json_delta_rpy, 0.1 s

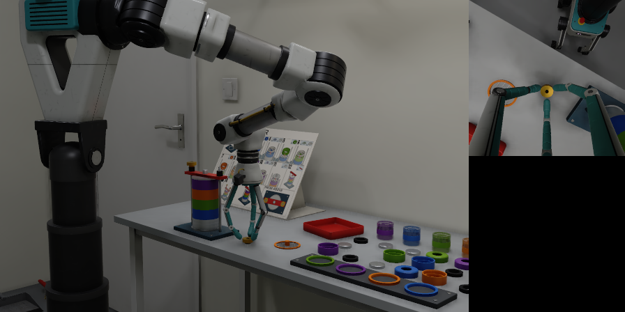R 435 -228 824, 0 0 -100, 36 93 0, 31, tips 0 -22 199, 19 11 199, -19 11 199. Base. Camera -1041 -951 1283, 88 45 -14, 46 -89 -1

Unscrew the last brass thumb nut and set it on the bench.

{"arm": {"position": {"x": 0.3, "y": 0.2, "z": 14.5}, "rotation": {"roll": 0.1, "pitch": 0.0, "yaw": -0.7}, "grip": 0.25}}
